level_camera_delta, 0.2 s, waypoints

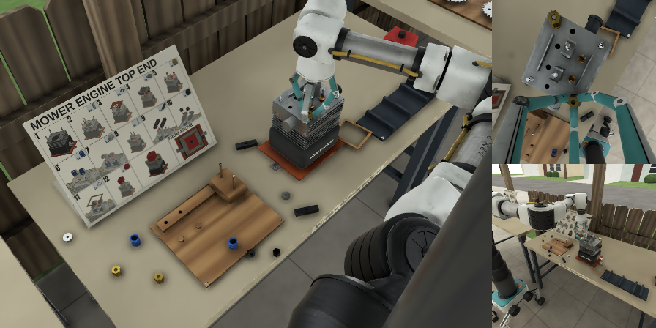R 152 822 800, 1 100 5, 64 3 -77, 13, tips 0 -15 198, 11 6 198, -10 7 198. Base. Camera 1024, 0 79 62, 100 0 0

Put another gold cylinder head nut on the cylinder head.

R499502500522562502487t500508498i487493495m512493495 B500500500
